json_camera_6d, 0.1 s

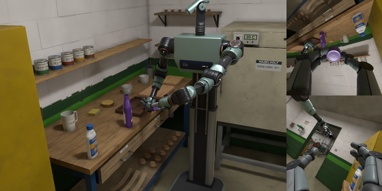R 42 61 1896, 1 -13 -99, -85 -52 6, 84, tips 0 -51 145, 12 50 147, -12 50 147. L 65 67 1533, -54 28 79, -82 0 -57, 31, tips 0 25 146, 12 -22 146, -12 -25 147. Camera 947, -4 -94 -35
{"right": {"position": [0.042, 0.061, 1.896], "rotation": [0.529, -0.841, 0.112, -0.849, -0.525, 0.063], "gripper": 0.084, "thumb": [0.000, -0.051, 0.145], "index": [0.012, 0.050, 0.147], "middle": [-0.012, 0.050, 0.147]}, "left": {"position": [0.065, 0.067, 1.533], "rotation": [0.162, 0.960, -0.227, -0.823, 0.005, -0.568], "gripper": 0.031, "thumb": [0.000, 0.025, 0.146], "index": [0.012, -0.022, 0.146], "middle": [-0.012, -0.025, 0.147]}}

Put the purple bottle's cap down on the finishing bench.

{"right": {"position": [0.041, 0.069, 1.829], "rotation": [0.634, -0.752, 0.179, -0.771, -0.633, 0.073], "gripper": 0.084, "thumb": [0.000, -0.052, 0.145], "index": [0.012, 0.050, 0.147], "middle": [-0.012, 0.050, 0.147]}, "left": {"position": [0.065, 0.067, 1.533], "rotation": [0.162, 0.960, -0.227, -0.823, 0.005, -0.568], "gripper": 0.015, "thumb": [0.000, 0.014, 0.143], "index": [0.012, -0.016, 0.145], "middle": [-0.012, -0.013, 0.143]}}
